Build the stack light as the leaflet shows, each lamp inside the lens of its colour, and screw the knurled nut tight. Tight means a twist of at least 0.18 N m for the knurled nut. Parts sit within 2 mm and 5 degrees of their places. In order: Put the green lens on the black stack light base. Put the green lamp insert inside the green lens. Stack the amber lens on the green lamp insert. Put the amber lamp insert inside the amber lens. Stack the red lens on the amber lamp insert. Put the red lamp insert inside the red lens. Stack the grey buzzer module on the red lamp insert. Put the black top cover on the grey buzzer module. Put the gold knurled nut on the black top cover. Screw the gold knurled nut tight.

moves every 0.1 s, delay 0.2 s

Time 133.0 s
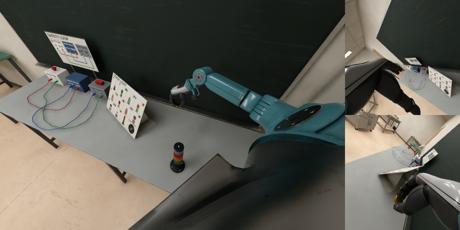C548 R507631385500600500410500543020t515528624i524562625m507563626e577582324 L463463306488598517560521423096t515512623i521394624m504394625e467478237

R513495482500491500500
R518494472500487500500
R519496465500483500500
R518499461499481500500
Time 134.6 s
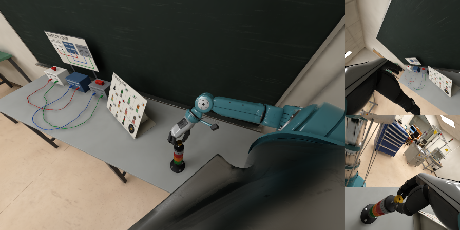C548 R507640332500600501408500462020t515528624i524562625m507563626e592580313 L463463306488598517560521423096t515512623i521394624m504394625e467478237

R500500500
hold
R500500500
R500503501
R500507501
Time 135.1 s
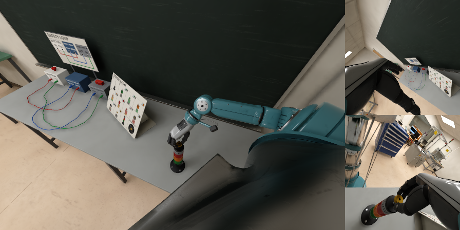C548 R507641332500600500408500461020t515528624i524562625m507563626e591582313 L463463306488598517560521423096t515512623i521394624m504394625e467478237

R500508501
R500506501501500500500
R500505500
R500504500
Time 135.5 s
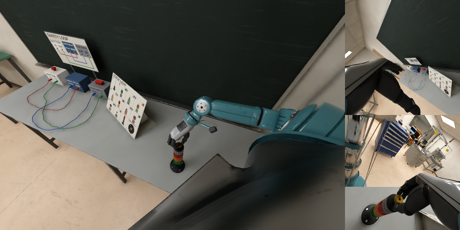C548 R507644332500600500408500461020t515528624i524562625m507563626e590583312 L463463306488598517560521423096t515512623i521394624m504394625e467478237

R500502500
hold
hold
R500500500500511500500t503511497i499494498m499496498
R500500501500525500500t503513497i499492498m499495498
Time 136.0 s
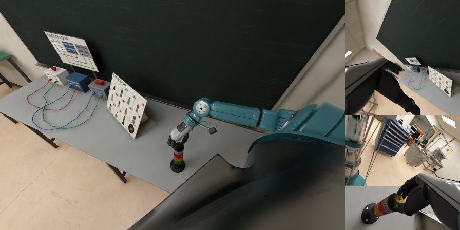C548 R507645332500600501408500461020t515528624i524562625m507562625e590583312 L463463306488598517560521423096t515512623i521394624m504394625e467478237

R500501501500539500500t503514497
R500501500500549500500i498492498e513516463
R499500500500554501500
R500500501500557501500
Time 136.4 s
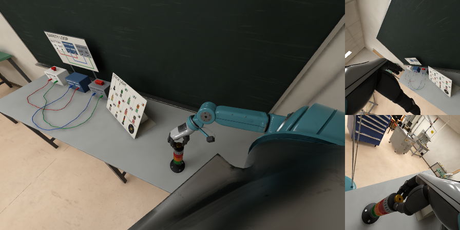C548 R507645332501600500400501502018t515529624i525562625m506561625e594583308 L463463306488598517560521423096t515512623i521394624m504394625e467478237

R501500501501558500500e467551426
R501500501501557500500
R501501501501557500500
R501501501500557499500e441527460
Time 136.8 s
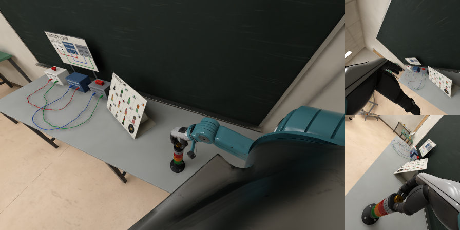C548 R507645332500600500441500580018t515528625i524562625m506561625e584604275 L463463306488598517560521423096t515512623i521394624m504394625e467478237

R501501501500557499500e453517491
R501501501501557499500e462511514
R501500501501557500500e458509519
R501500501501555500500
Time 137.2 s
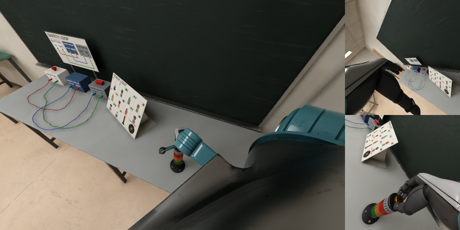C548 R508645332500600499508501600018t515528625i524562625m506561625e567612266 L463463306488598517560521423096t515512623i521394624m504394625e467478237

R501500501500545499500e451504502
R500500500500533499500
R501500500500518499500
hold
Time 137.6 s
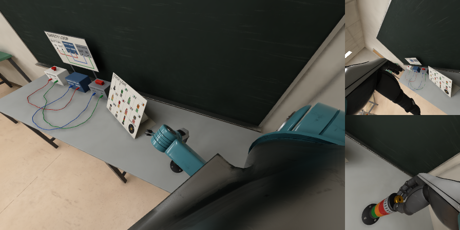C548 R508645332500600500574500567018t515528625i523561625m506561625e545615270 L462463306488598517560521423096t515512623i521394624m504394625e467478237

hold
hold
R501501501t501507499i499496499m500499500
R501501501500498500500t499500500i500499500m500499500
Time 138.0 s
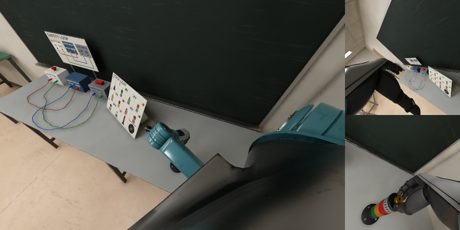C548 R508645332500600500578500563018t515528625i524561625m506561625e543615270 L463463306488598517560521423096t515512623i521394624m504394625e467478237

R500500501500489500500t500499500i500501500m500501500
R499500500500477500500t500499500i500502500m500502500
R499500500500462500500t501498500i500503500m500503500e545498504
R500500500500451500500t500498500i500503500m500503500
R500500500500445500500t500495499i500506500m500507500
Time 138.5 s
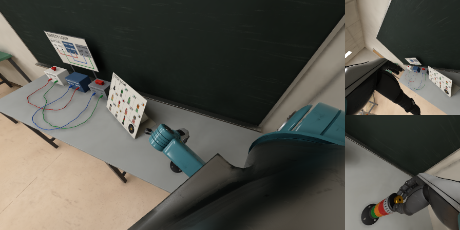C548 R508645332500600500567500575022t515526625i524563625m506562625e548615270 L463463306488598517560521423096t515512623i521394624m504394625e467478237

R500500500500444501500t500497499e571476525
R500499499500444501500t500499499i500504500
R500499499499444500500
R500500499499444500500t500501500
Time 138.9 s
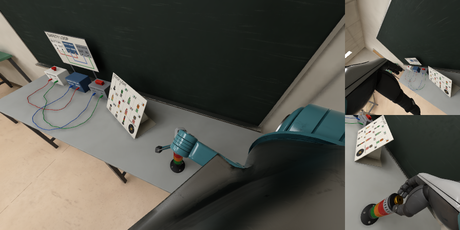C548 R508645332501600501488499599032t515522624i524569625m506569625e581605280 L463463306488598517560521423096t515512623i521394624m504394625e467477237

R499499499499444501500
R499499498499444501500
R500499499499446501500
R501499501499453501500
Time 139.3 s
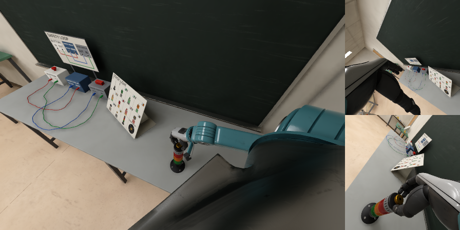C548 R507645332501600501419501559032t515523624i524570625m506570625e597583303 L463463306488598517560521423096t515512623i521394624m504394625e466477237

R502499503499459501500
R502499502499461500500
R501499501499459500500
R499499499499456500500
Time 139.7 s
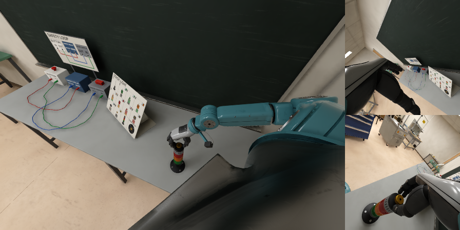C548 R508646332501600501400501503032t515523624i524570625m506570625e596571316 L463463306488598517560521423096t515512623i521394624m504394625e467477237

R499499499499451501500
R499499500499447500500
R499500500500445500500
R499500500500445500500
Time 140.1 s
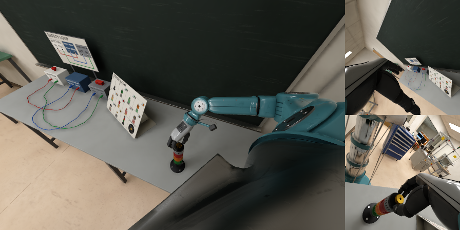C548 R508645332500600501424500434032t515523624i524570625m506570625e583577324 L463463306488598517560521423096t515512623i521394624m504394625e467477237

R500500500500445499500e455505518
R500500500501444499500
R501500501501444499500
R500500501501445498500e463496511
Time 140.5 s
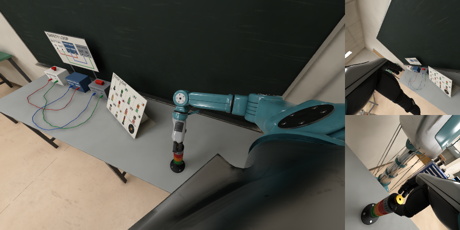C548 R507645332499600500485500401032t515523624i524570625m506570625e570580329 L463463306488598517560521423096t515512623i521394624m504394625e467477237

R500500500501445499500e466483516
R500500501501445499500e469473519
R501500501501452499500e475476515
R501500501501463499500e482482509
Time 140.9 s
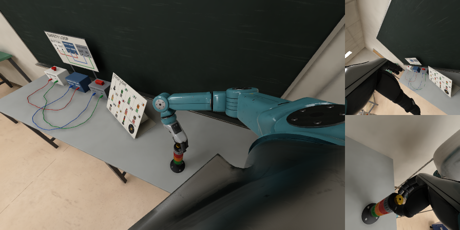C548 R507645332499600500562500421032t515523624i524570625m506570625e554577334 L463463306488598517560521423096t515512623i521394624m504394625e467477237

R500500499500477500500
R500500500
hold
hold
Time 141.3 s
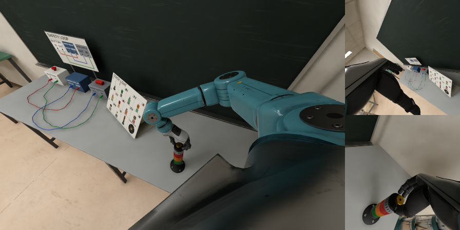C548 R508645332500600501594500466032t515523624i524570625m506570625e547569339 L463463306488598517560521423096t515512623i521394624m504394625e467477237

Ri500499500
Rt500505500i500495500m500495500
hold
R500500500500501500500t500505500i500495500m500495500
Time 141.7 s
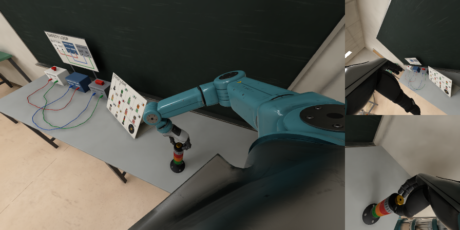C548 R508645332500600500595500467031t515524624i524569625m506569625e547570339 L463463306488598517560521423096t515512623i521394624m504394625e467477237

Rt500504500i500495500m500495500
R500500500500501500500t500504500i500495500m500495500
R500500500500502500500t500499500i500495500m501500500
Rt500503499i500498499m500498499
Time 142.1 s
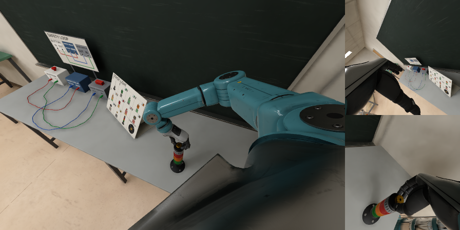C548 R508645332500600500594500466021t515528625i524563626m506564626e547570339 L463463306488598517560521423096t515512623i521394624m504394625e467477237

R500500500500503500500t501509498i499497499m500496498
R500500500500510500500t501512497i499496498m500494498
R501501499500519500500t501509498i499497499m500496498e505499501
R501501499500534500500t501509498i499495499m500495498
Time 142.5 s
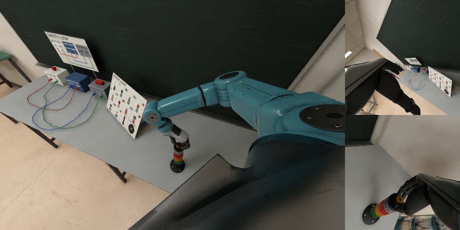C548 R508645332500600500591500459019t515529624i524562626m506564625e547570339 L463463306488598517560521423096t515512623i521394624m504394625e467477237

R501500499500546500500
R500500499500552500500
R500501499500553500500t502511497m500495498
R500500499500553501500t502513497i499495498m500494498e535496495
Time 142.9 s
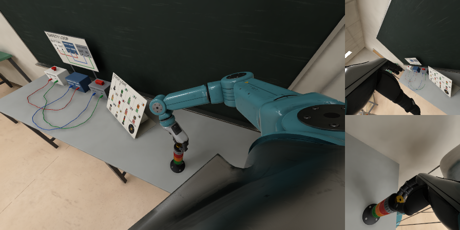C548 R508645332500600501551501414019t515529624i524562626m506563625e555570338 L463463306488598517560521423096t515512623i521394624m504394625e467477237

R499500499500553501500t502514496i499494498
R499500500500553501500
R499500500500553501500t501512497i499495499
R499500500500553501500t501510498i499496499m499496499
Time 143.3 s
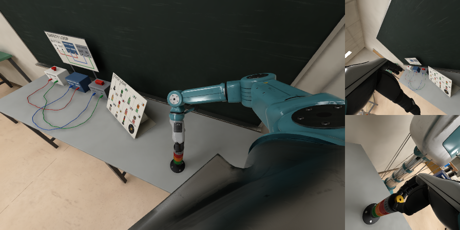C548 R508645332501600501475501403018t515529624i524562625m507563625e570568335 L463463306488598517560521422096t515512623i521394624m504394625e466477237

R499501501500552501500t501511497i499495498m499495498e536484488
R499501501500548501500t502512497i499494498m499494498
R500501501500544501500t502514496
R500501501500540501500
